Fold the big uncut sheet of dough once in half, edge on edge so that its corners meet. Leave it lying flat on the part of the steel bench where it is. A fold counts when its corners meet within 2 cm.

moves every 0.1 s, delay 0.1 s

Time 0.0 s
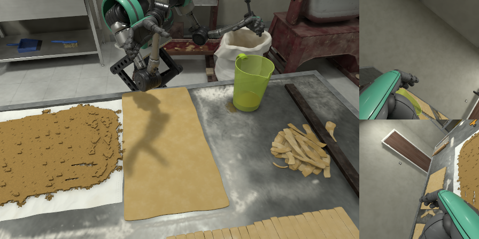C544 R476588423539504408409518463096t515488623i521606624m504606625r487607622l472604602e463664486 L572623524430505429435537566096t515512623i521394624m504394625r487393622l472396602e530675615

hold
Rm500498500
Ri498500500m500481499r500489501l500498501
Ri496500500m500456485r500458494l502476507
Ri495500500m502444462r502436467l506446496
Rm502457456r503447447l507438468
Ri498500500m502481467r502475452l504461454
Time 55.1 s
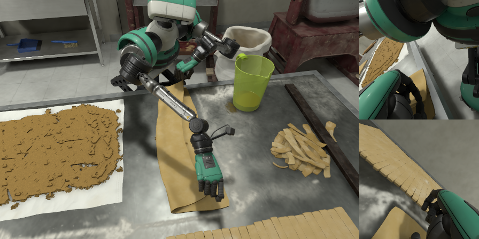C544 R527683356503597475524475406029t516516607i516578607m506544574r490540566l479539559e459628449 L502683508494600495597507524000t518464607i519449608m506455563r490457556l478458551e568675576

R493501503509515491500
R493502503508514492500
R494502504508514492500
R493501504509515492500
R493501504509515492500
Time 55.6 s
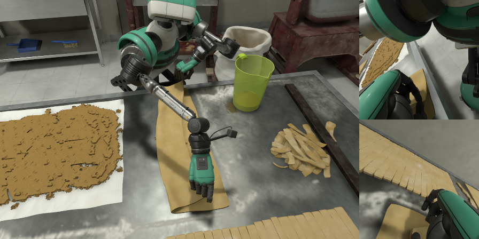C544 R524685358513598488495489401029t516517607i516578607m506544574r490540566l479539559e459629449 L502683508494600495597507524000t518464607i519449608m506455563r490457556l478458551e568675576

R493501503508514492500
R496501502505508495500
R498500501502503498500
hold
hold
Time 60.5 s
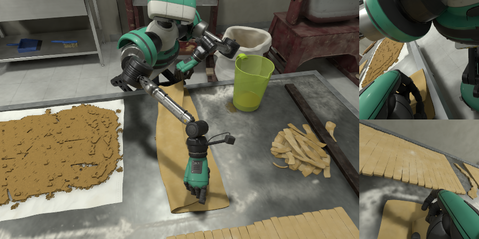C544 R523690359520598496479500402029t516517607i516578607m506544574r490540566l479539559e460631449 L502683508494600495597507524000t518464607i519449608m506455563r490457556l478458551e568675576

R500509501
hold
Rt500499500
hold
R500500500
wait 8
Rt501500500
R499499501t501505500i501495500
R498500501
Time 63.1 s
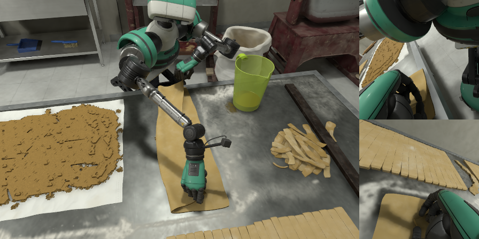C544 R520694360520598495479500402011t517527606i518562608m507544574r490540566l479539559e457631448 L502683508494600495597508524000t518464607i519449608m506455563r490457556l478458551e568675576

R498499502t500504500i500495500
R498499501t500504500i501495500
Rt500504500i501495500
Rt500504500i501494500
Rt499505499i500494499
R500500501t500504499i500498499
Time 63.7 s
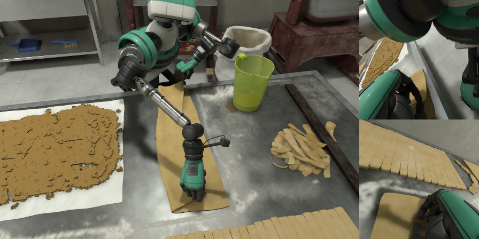C544 R520693360520598495479500402004t518532607i519556609m507544574r490540566l479539559e456631448 L502683508494600495597507524000t518464607i519449608m506455563r490457556l478458551e568675576

Rt500504498i501495497r500500499
Rt501507496i502492495m500500497r500500497l500500498
Rt501510494i502488493
Rt501515492i503484490m500500497r500500497l501500497
Rt501517491i503483489m500500497r500500497
Rm500500497r500500497l501501498
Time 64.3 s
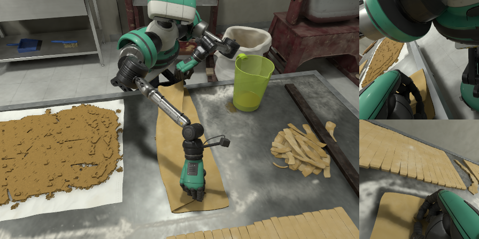C544 R520694360520598495479500402000t518534606i520553608m507544571r490540563l479539557e456631448 L502683508494600495597507524000t518464607i519449608m506455563r490457556l478458551e568675576

Rt502516491m500500497r500500497l500500498
Ri503485490m500500497r500500497l500500498
Rt502516491m500500497l500500498
Rm500500497r500501497l500501498
Rt502517490m500500497l500501498
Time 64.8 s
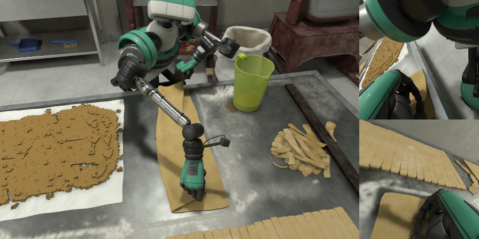C544 R520693361520598495479500402000t518535607i519553608m507544566r490540559l479540553e456631448 L502683508494600495597507524000t518464607i519449608m506455563r490457556l478458551e568675576

hold
Ri503484489m500501498r500501499l500501499
R500498500l500501499
R500493500r499501499
R500488501r499501499
R500484502t502518490r499502499
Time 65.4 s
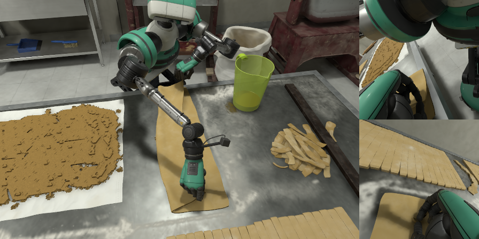C544 R520693360520598496479500402000t518535607i519552609m507545563r490541557l478542551e456630448 L502683508494600495597508524000t518464607i519449608m506455563r490457556l478458551e568675576

R499480503
R499478503
R499482502t502518489
R500491501i504484488
hold
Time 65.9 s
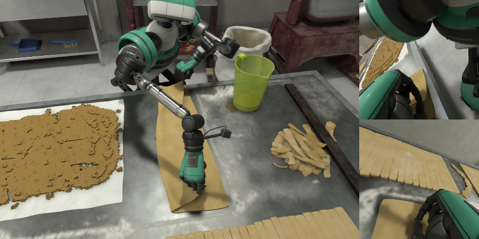C544 R519684361520598495479500402000t518535607i519552609m507545563r490543556l478542551e454627449 L502683508494600495597507524000t518464607i519449608m506455563r490457556l478458551e568675576

hold
hold
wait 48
R504485493497499497500 L499495500
R507472486495498495500 L497491499
R510467483494497493500 L497490498
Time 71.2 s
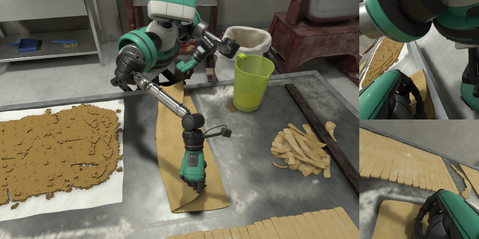C544 R520682360522597494480499402000t517535607i519552609m507545563r490543556l478542551e454627449 L502683508493600495597508524000t518464607i519449608m506455563r490457556l478458551e568675576

R511472484493497493500 L498491498
R514480486493498493500 L500493499
R516489489493498494500 L502495500
R519499493494498494500 L504498501
R519508495494498494500 L506501502
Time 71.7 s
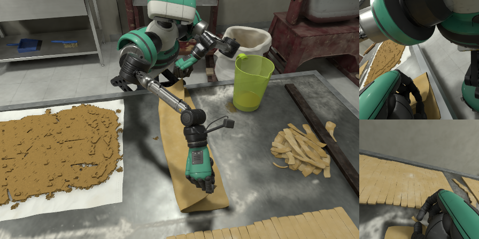C544 R527670353533593486483491402000t518535607i519552609m507545563r490543556l478542551e459628449 L501679507494600495597507524000t518464607i519449608m506455563r490457556l478458551e567673574

R519517497495498495500 L506506504
R519524499496498496500 L506509504
R517527499497499497500 L505513504
R513526499 L504515504
R507517499499500499500 L501510503
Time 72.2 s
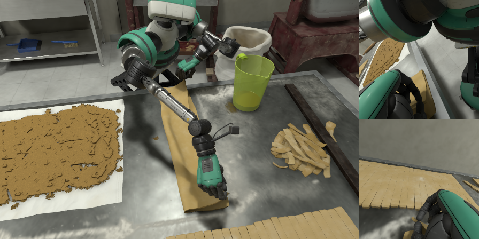C544 R537679351541589480485485402000t518535607i519553609m507545563r490543556l478542551e463633449 L504682508494600495597508524000t518464607i519449608m506455563r490457556l478458551e568675577

L500504502
Ri504483487 L500500501
hold
hold
hold
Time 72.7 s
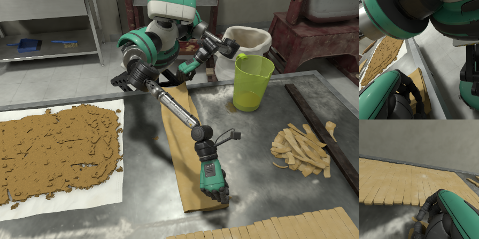C544 R539683351542588479485484402000t518535607i519552610m507545563r490543556l478542551e465635449 L504685509494600495597508524000t518464607i519449608m506455563r490457556l478458551e568677578

hold
hold
hold
hold
hold
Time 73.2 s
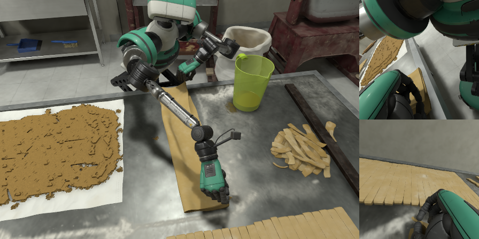C544 R539684351542588479485484402000t518535607i519552610m507545563r490543556l478542551e465635449 L504685509494600495597507524000t518464607i519449608m506455563r490457556l478458551e568677578

hold
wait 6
R500505499 L501505501
R501510498 L502511502
R501513498 L503514502
R501512498 L502513501
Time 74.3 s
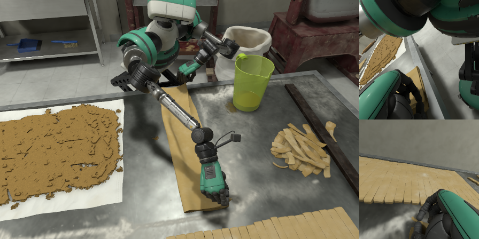C544 R539686350542588479485484402000t518535607i519552610m507545563r490543556l478542551e466637449 L505688509494600495597507524000t518464607i519449608m506455563r490457556l478458551e568678579

R501507499 L501508501
hold
hold
R499500500
hold
hold
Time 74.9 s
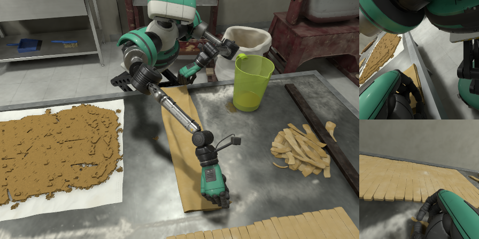C544 R540689350542588479485484402000t518535607i519552610m507545563r490543556l478542551e468639449 L505691510494600495597507524000t518464607i519449608m506455563r490457556l478458551e568680581

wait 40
Rt502517490i504485488 Lt501484490i503514489r500500501
Rt501509494i502494493m500500502r500499502l501499502 Lt500492494i501505494m500501503r500502504l500501501
Rt500498498i500507497m500499507r500498507l500499503 Lt500503498i499491498m500500506r500504505l501502506
Rt499493499i498514498r500498506l500499505 Lt499509501i498485500m500501510r500502508l501502505
Rt499490502i498516503m500500506l500499504 Lt500511502i498484500r500501506l500501504
Rt499492502i498509502m499500506r500500502 Lt500508502i499490501r500500504
Rr500500502l500500502 Lt500503499i500497500m500500502r500500502l500500502
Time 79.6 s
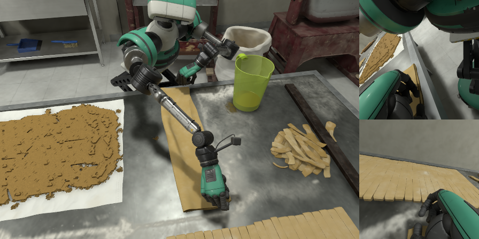C544 R540689350542588479485484402009t518530606i518564607m507544569r490541562l478540556e468639449 L505691510494600495597507524009t517470607i518436607m506457572r490460563l479460556e568680581

Rm500499503 Lt500500499r500500502
R498495501499499501500r500500502l501500502 L500496500m500500501
R496485504498499502500r500500502l501500501 L499485499l500500502
R491475507496497503500 L498476497499500500500e501486492
R485473510494495505500r500499501l500499501 L497473495498501500500e500484490
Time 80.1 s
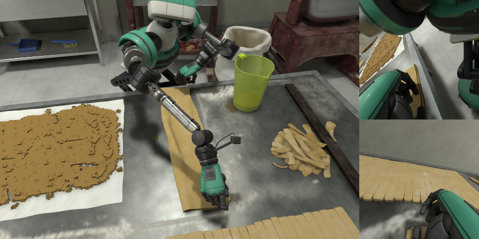C544 R539687351541588478486483402013t517527607i517566608m506543574r490541565l478540558e466636449 L505689509493600495597508524013t518473607i518433607m506457574r490460566l478460558e568679580

R480475513492494507500 L496475494498502501500
R476478516490493509500 L496477492498502501500l501501500
R474479517489491510500 L496477491497501501500
R473479517489490511500 L496477491497501501500
R477482515490492509500e465487507 L496481492497502501500
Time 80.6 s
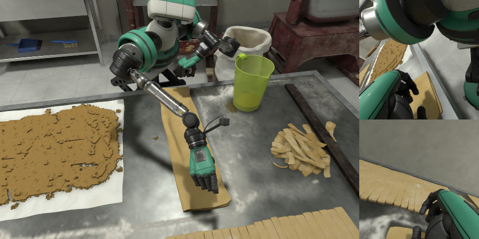C544 R528674356533589468500466406013t517527607i517566608m507543574r490540566l478539559e448622450 L504676505492599491597509521013t518473607i518433607m506457574r490460566l479461560e567672574

R487490509494495505500 L498490495
R497497503 L499497499
hold
hold
hold
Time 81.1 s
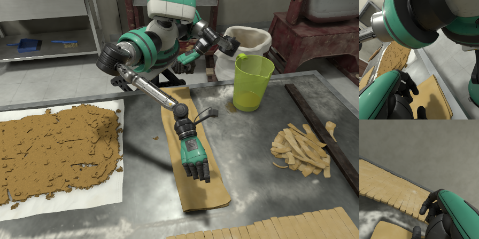C544 R522669360528588462511457410013t517527607i517566608m507543574r490540566l478539559e439619452 L503671503491599489598511519013t518473607i518433607m506457574r490460566l479461559e566669571

hold
R499499500
hold
R499500500
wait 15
R499499500
hold
hold
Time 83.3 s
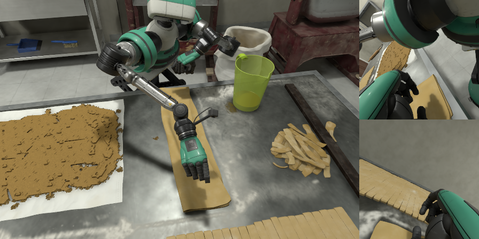C544 R521669360528588462511458410013t517527607i517566608m507543574r490540566l478539559e438619451 L503671503491599489598511519013t518473607i518433607m506457574r490460566l479461559e566669571

hold
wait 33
L502506500501492501500t499503500i499498500
L504512501502485502500t499509501i499492500
L505515502503482502500t497511501i498489500
L506515502503481502500t498508500
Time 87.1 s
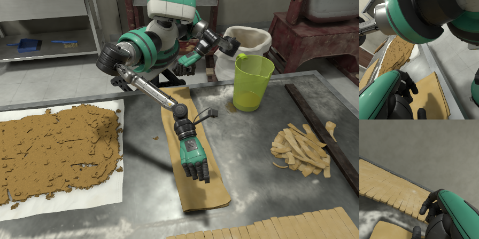C544 R521669360528588462511458410013t517527607i517566608m507543574r490540566l478539559e438619451 L504675503491599490594512533020t517478607i517429608m506457574r490460566l479461559e567671574

L505516501503481502500t499504500
L505516502502481502500i500499500
L505515502502482502500
L505514502502483502500t501500500
L503509501502489501500
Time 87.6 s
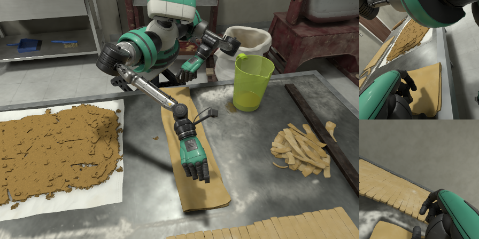C544 R521669360528588462511458410013t517527607i517566608m507543574r490540566l478539559e438619451 L507683504491599491577513562030t515484607i516422608m506457574r490460566l479461559e570676584

hold
hold
hold
hold
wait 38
L499509500e501501504
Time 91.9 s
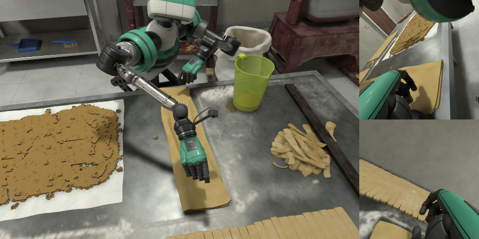C544 R521669360528588462511458410013t517527607i517566608m507543574r490540566l478539559e438619451 L507684504491599492573512567029t516484607i516422608m506457574r490460566l479461559e571677586

L499518501
L500521501
L500517501
L500510501
hold
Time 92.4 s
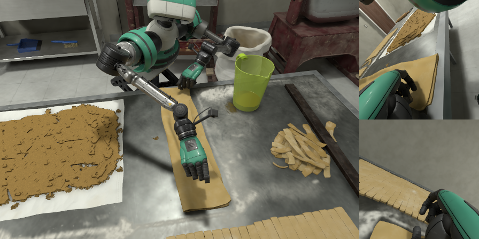C544 R521669360528588462511458410013t517527607i517566608m507543574r490540566l478539559e438619452 L507692505491599492573512567029t516484607i516422608m506457574r490460566l479461559e570680589

hold
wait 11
L499500499t500495499i500504500
Lt501494499i501505500
Li501505500
L499499500i501505500
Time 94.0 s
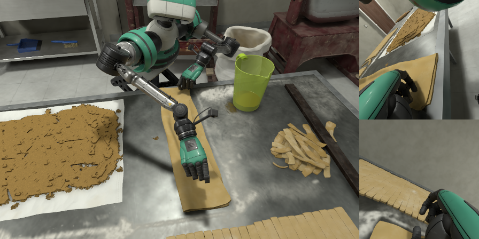C544 R521669360528588462511458410013t517527607i517566608m507543574r490540566l478539559e438619452 L507693504491599492573512567023t517479606i516426608m506457574r490460566l479461559e570680589

Li500505500
L498500499t500499500i500505500
Lt499504500i500505500
L499500499i500505500
Li500505500
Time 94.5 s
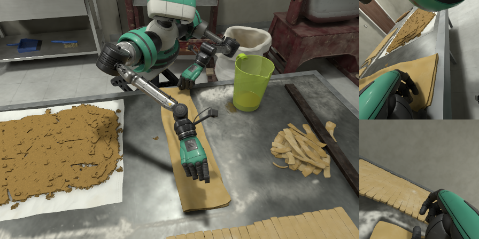C544 R521669360528588462511458410013t517527607i517566608m507543574r490540566l478539559e438619452 L506693504491599492573512567019t517479606i517433608m506457574r490460566l479461559e570680588

L499499499i501505500
Li501505500
Li501505500
L499500500i500505500
Li500505500
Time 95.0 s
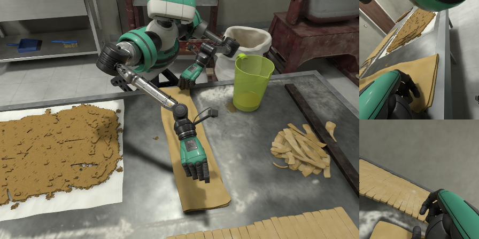C544 R521669360528588462511458410013t517527607i517566608m507543574r490540566l478539559e438619452 L506693504491599492573512567018t516481606i519441608m506457574r490460566l479461559e570680588

L499500500i500505500
Li501505500
Li501505500
Lt500497500i500502499r500500499
Lt500498500i500502499
